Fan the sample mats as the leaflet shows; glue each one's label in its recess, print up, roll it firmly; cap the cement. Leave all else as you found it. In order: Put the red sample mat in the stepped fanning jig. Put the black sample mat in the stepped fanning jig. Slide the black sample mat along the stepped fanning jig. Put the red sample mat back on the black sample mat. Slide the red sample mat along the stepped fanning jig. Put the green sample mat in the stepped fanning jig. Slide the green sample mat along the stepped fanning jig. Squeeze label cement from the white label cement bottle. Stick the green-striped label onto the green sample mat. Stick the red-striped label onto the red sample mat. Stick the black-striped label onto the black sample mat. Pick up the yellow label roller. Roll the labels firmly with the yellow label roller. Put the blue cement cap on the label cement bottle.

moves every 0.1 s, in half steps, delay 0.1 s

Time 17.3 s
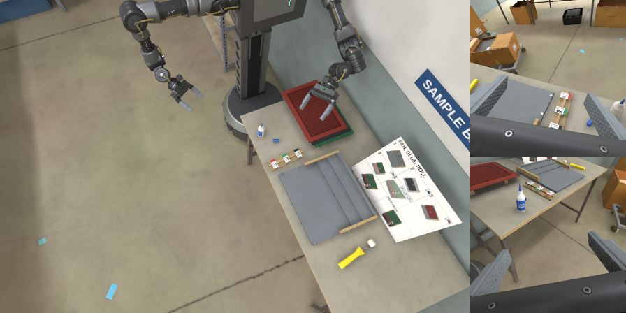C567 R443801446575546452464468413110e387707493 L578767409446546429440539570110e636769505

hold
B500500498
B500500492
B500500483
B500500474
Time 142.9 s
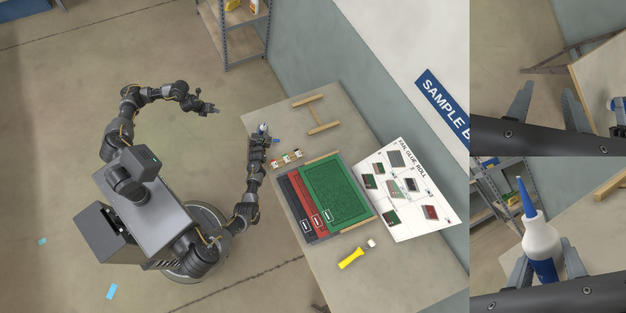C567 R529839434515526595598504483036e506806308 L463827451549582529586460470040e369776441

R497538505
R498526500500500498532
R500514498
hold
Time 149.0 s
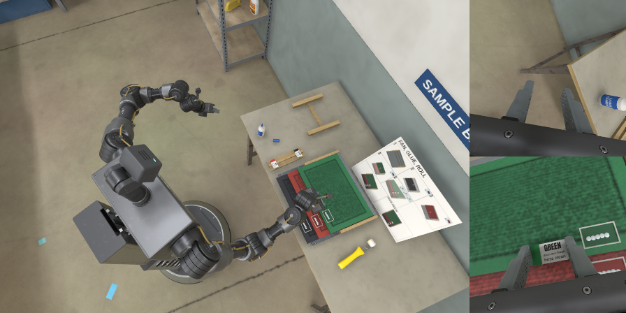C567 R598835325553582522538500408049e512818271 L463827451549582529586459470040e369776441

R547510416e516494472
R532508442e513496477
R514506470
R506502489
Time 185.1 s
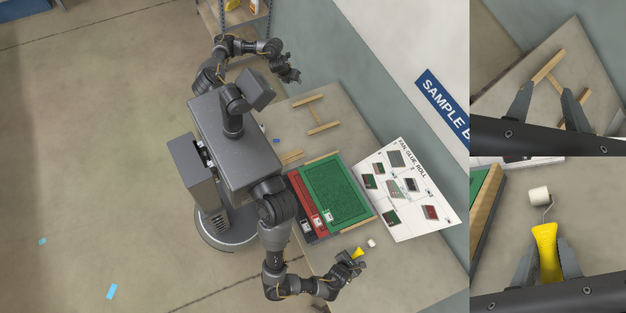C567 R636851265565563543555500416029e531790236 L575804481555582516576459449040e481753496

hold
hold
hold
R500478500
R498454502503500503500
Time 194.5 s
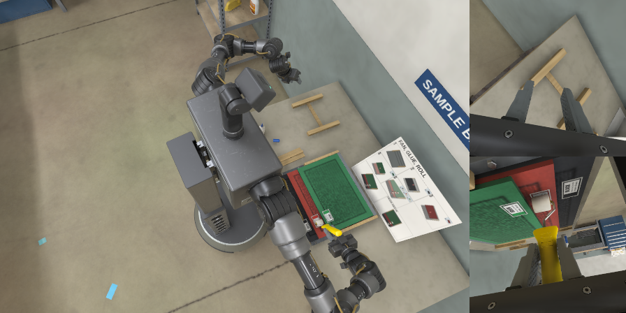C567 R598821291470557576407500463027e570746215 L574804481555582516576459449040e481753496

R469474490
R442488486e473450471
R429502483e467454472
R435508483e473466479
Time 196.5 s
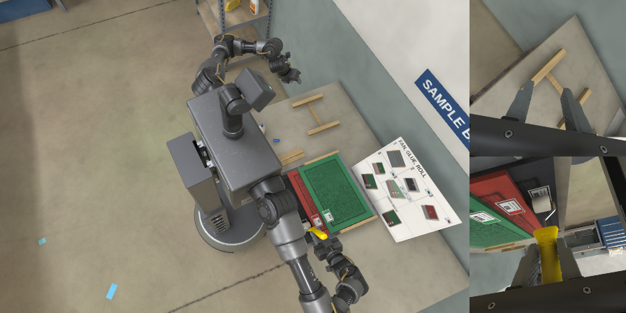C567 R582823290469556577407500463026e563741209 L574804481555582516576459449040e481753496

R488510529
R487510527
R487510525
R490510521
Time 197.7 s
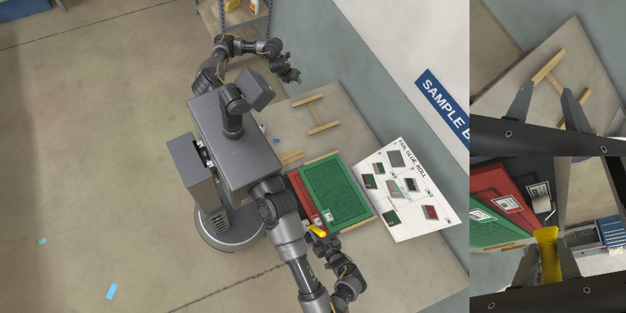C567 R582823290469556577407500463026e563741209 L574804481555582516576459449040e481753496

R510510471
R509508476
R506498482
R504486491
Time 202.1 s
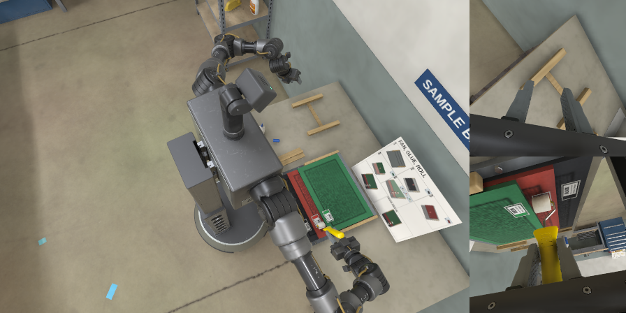C567 R599818289470559575407500463026e571743214 L575804481555582516576460449040e481753496

R545482550
R551494555
R542506544
R529516529
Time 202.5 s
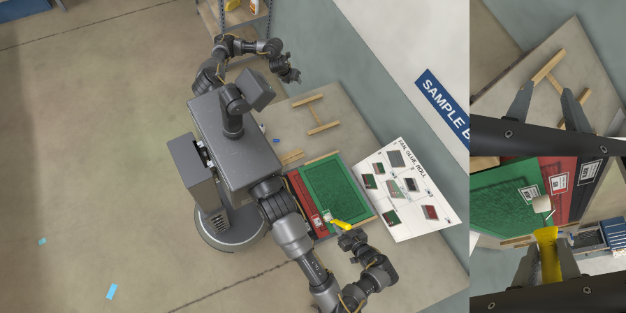C567 R607815298470559575407500463026e576748219 L575804481555582516576460449040e481753496

R511522512
R503526503
R502518491
R507510484
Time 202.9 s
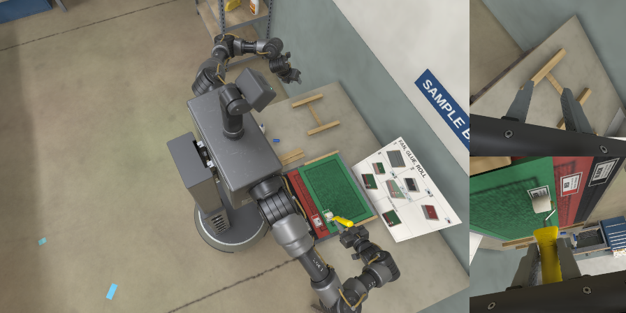C567 R610819300469557576407500463026e579753224 L574804481555582516576459449040e481753496

R511508477
R511508475
R511508475
R510508479
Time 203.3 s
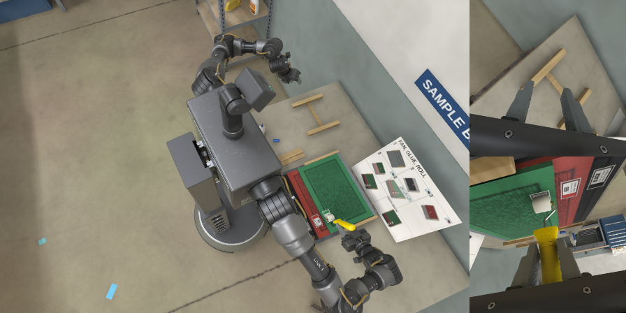C567 R612819297469557576407500462026e580752224 L574804481555582516576459449040e481753496

R507508486
hold
hold
R502508498
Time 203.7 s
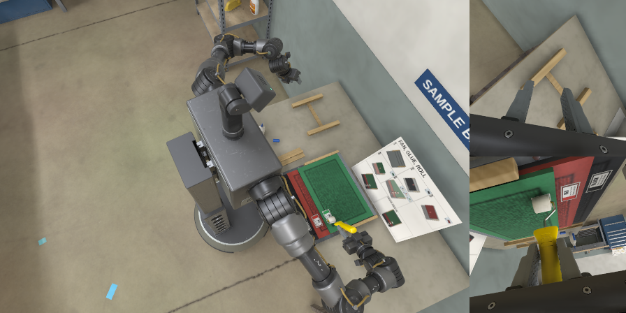C567 R612819295469557576407500462026e580752224 L574804481555582516576459449040e481753496

hold
hold
hold
hold
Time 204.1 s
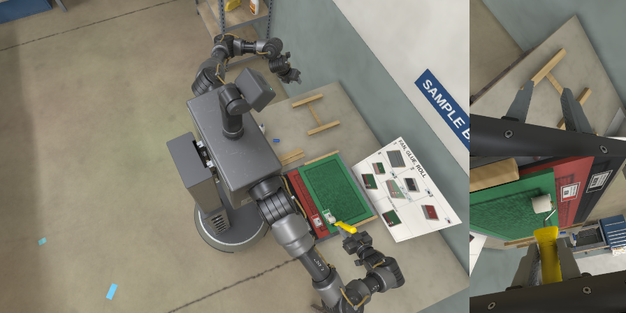C567 R612819294469557576407500463026e580751224 L574804481555582516576459449040e481753496

R502486498497500497500
R503468497500500490500
R510464492508494463500
R515476484519488437500
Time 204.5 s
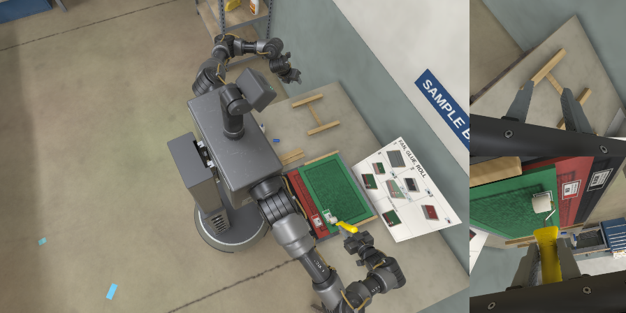C567 R614815294474559576408509462026e578747220 L575804481555582516576460449040e481753496

R521492475521484416500
R528504469519484406500e447456454
R533518464510482402500e447470464
R536528459503482399500e453486473
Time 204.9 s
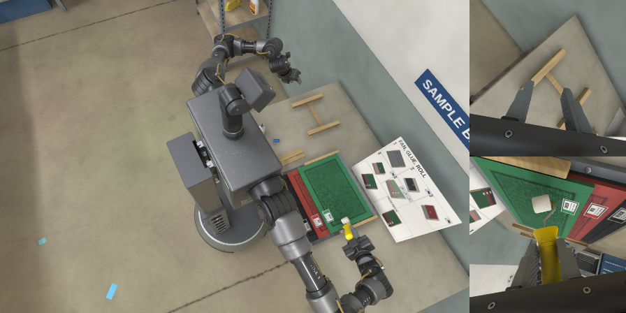C567 R618815289499558582435561456026e568739211 L574804481555582516576459449040e481753496

R537536455493484399500
R537542453485486401500
R537548451473486404500
R536554449465486405500
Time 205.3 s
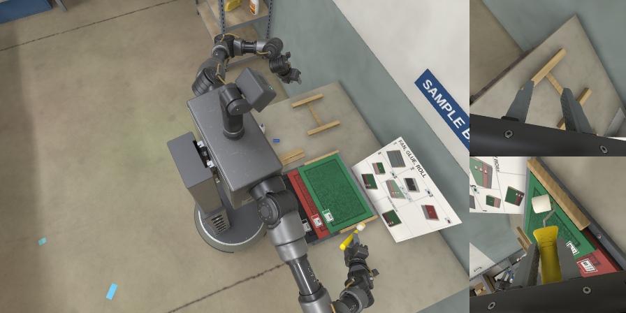C567 R625821281525556579483583447026e562739209 L575804481555582516576459449040e481753496

R536556449458486409500
R535560452450486411500
R531560454441488417500
R528558457437488424500
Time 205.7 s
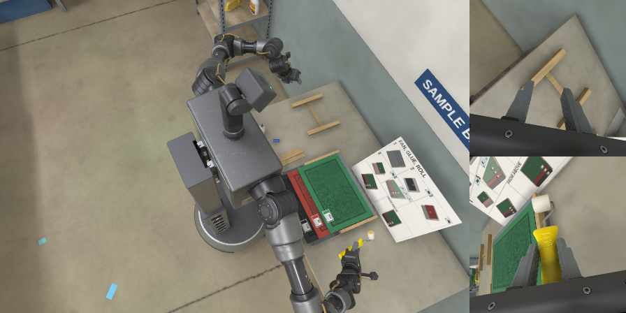C567 R631832272551554567534559427026e555747209 L575804481555582516576460449040e481753496

R523554462434490432500
R518550470439492444500
R510552481455496463500
R506552490475498481500
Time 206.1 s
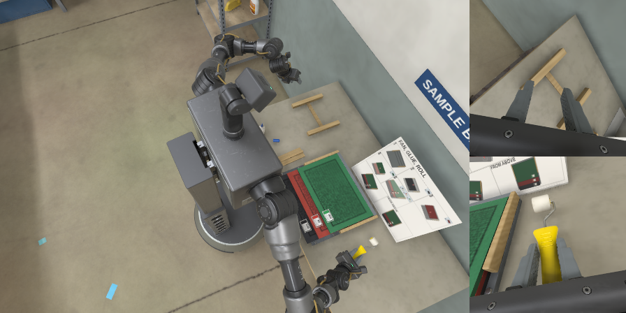C567 R636842266570552549554507416026e550757212 L575804481555582516576460449040e481753496

R502542498
R500530500498500498528
R498516500
hold
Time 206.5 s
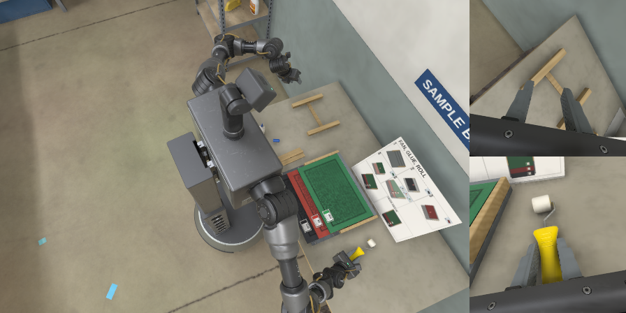C567 R636849265573552546554498416042e548766216 L575804481555582516576459449040e481753496

hold
hold
hold
hold
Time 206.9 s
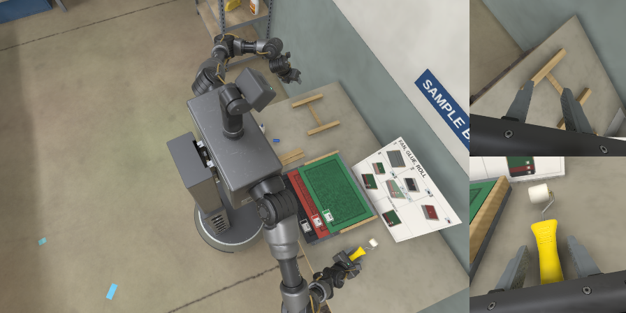C567 R636850265572552545554498416054e548765216 L575804481555582516576459449040e481753496

hold
R500500500 L492506483503510505504
R500498500 L486512462506524511500
R500494498 L473526430512538518500e525486501
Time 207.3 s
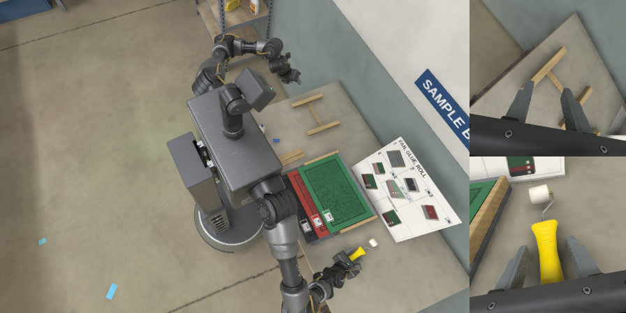C567 R636850265572552545554498416054e548765216 L574805480554583515575462445040e481753496

R500492498 L461538404515548523500e540472504
R500490498 L450552382516552525500e556468502
R498486498 L446562371514552526500e572474495
R493468497 L445568367511552524500e584486482
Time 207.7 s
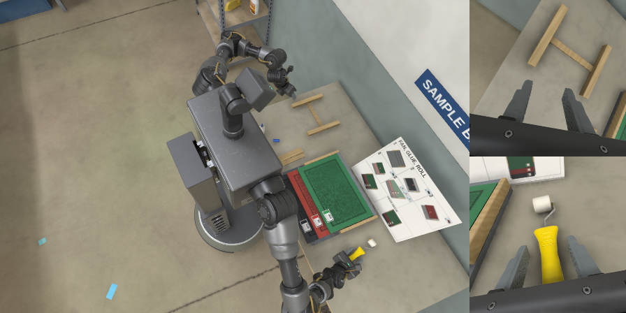C567 R636848265572552546554498416054e548764215 L565815457543590507555480419044e491749495

R488450492498500502500 L446570371511550522500e598492469
R481430488492500512500 L446576371511552522500e603510455
R478422484488500519500 L450574380510550520500e604516443
R479432490486498521500 L461560406508542517500e581520448
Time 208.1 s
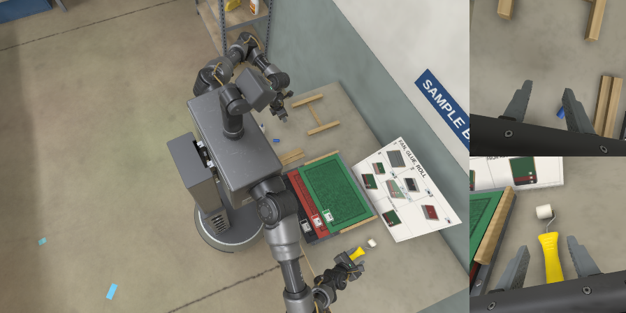C567 R633838263570556544554498416054e549754210 L556827435533594502530492405044e505748491

R484452493490498519500 L475542440506530511500e553518460
R488464492491500514500 L483532461504522509500
R488466492491500514500 L484528465502520510500
R485466497491500514500e651376566 L484528465502520510500
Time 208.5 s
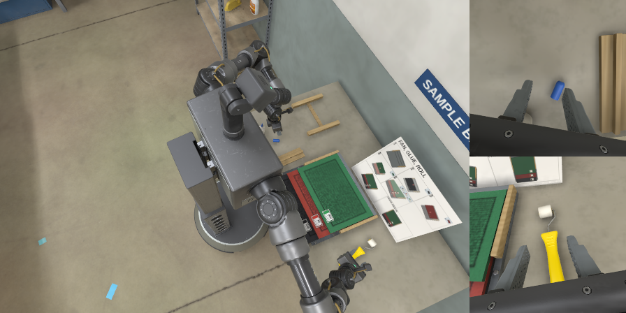C567 R630828261563567539554498416054e561731207 L551835423526597500510497401044e518752482

R486466501491498516500 L487530466504522507500
R489464496491500514500 L489532470504522507500
R494470491492500510500 L491522479503516505500
hold
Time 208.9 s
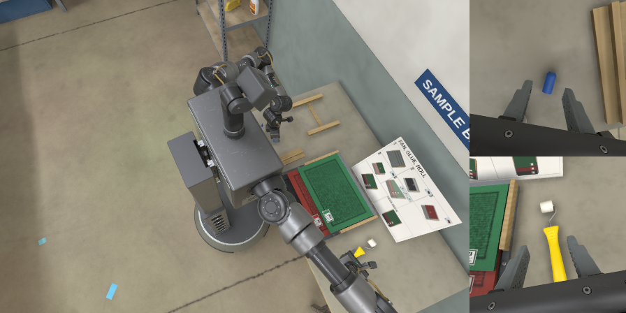C567 R628822260555576535555499417054e586710219 L548842417520598499496500400044e521757476

R497496495 L497500497500502500500
hold
hold
hold
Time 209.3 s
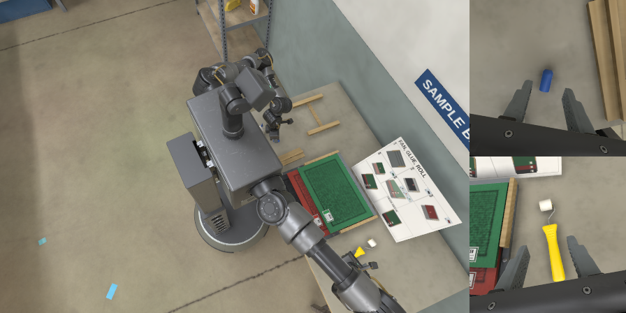C567 R627821259554577535555499417054e589706222 L548842416519598499494500400044e522757475

hold
L502516502
L506532501
L509544502
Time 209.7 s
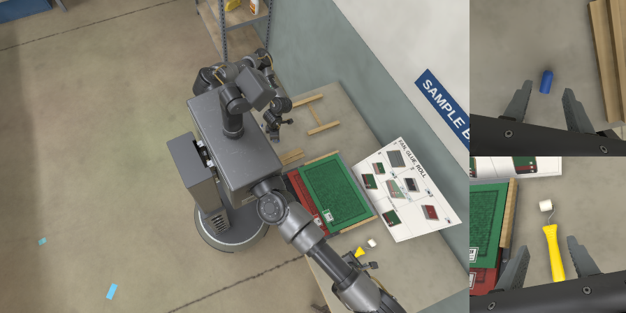C567 R627821259554577535555498417054e589706222 L548844416519598499494500400044e521758475

L511542502
L508536500
L504526499500500500500
L502512500
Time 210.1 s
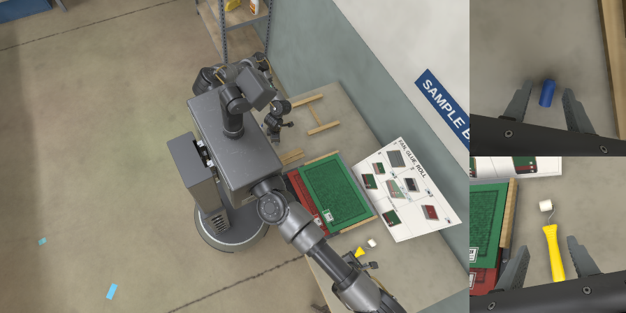C567 R627821260554577535555498417054e589706222 L550851416519598499494500400044e519763474

hold
L500500500
L500500500500500500460
L500500500500500500460
L500500500500500500460
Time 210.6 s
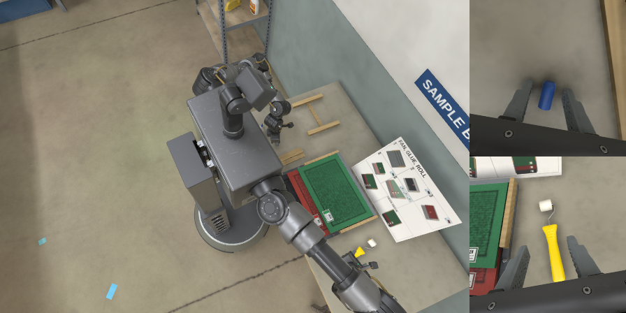C567 R627821260554577535555498417054e589706222 L550853416519598499494500400044e518764474

L500500500500500500466
hold
hold
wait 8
L500478500
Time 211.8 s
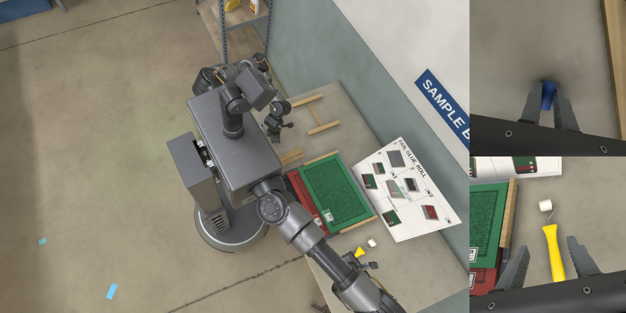C567 R627821260554577535555498417054e589706222 L550852416519598499494500400017e518764474

L501454504
L503426516
L501416533499502496500e514432536
Re498500498 L496416546497508476500
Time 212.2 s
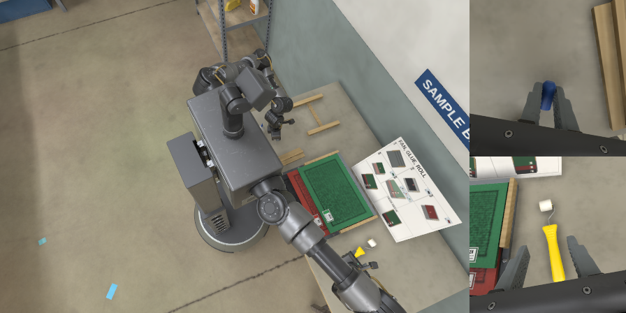C567 R627821259554577535555499417054e589706222 L551840419520598499494500400017e521756477

L486422550492516455500
L481440543491518447500
L481456535491516451500
L486468528493514457500
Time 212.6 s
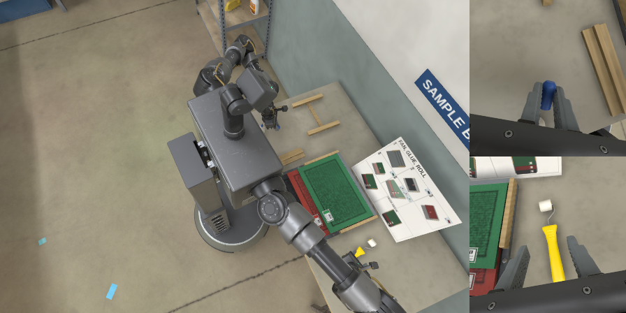C567 R627821260554577535555499417054e589706222 L548829426544590492485498401017e501752491

L489468525493512457500
L487466527491514451500
L479462537485518438500
L469458548480522427500
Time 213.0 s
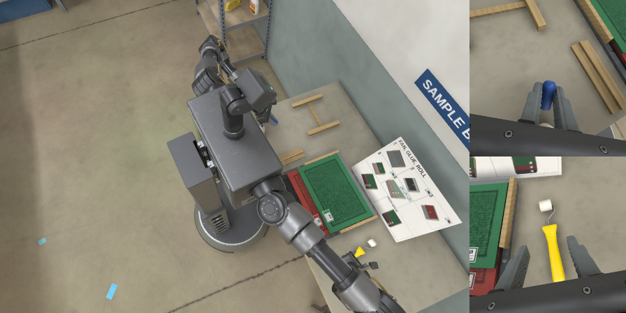C567 R627821259554577535555499417054e589706222 L546823430565573481475498403017e464756495

L462460553477522421500
L460466550475522422500
L461474545469524423500
L462482541465526424500
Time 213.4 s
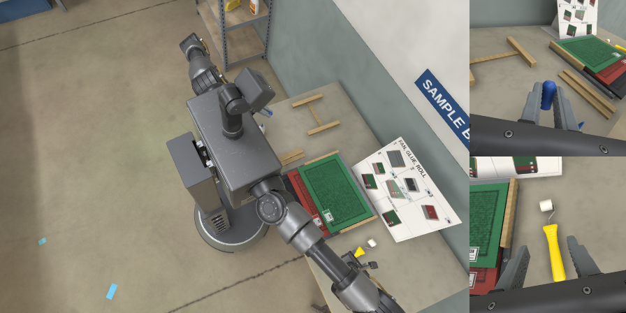C567 R627821260554577535555498417054e589706222 L538815441588523458458499409017e441752493

L464490534467524433500
L471498527473518449500
L483502516483510469500
hold
